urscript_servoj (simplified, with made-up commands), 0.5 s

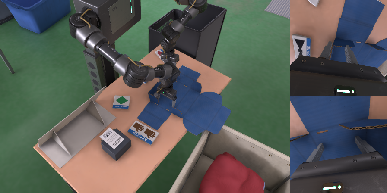R joints 75 9 -108 80 -67 -11 71, 498 -88 15, 0 0 -100, -100 0 0, 100. L joints 90 9 -124 119 -63 -25 107, 411 109 85, 19 0 -98, 98 0 19, 42. Torso joints 815. Base. Camera 935 -927 1252, -36 51 -78, 82 57 -1
right: servoj([1.3058, 0.1600, -1.8877, 1.3978, -1.1717, -0.1949, 1.2441])
right: rq_move(23)
left: servoj([1.5783, 0.1519, -2.1613, 2.0708, -1.0919, -0.4413, 1.8642])
left: rq_move(157)
set_torso([0.815])
set_base([0.000, 0.000, 0.0000])

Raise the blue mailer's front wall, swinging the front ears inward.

right: servoj([1.2901, 0.1563, -1.8995, 1.3762, -1.1519, -0.1990, 1.2181])
right: rq_move(22)
left: servoj([1.5508, 0.0473, -2.1550, 1.9975, -1.1346, -0.5115, 1.9261])
set_torso([0.814])
set_base([0.000, 0.000, 0.0003])
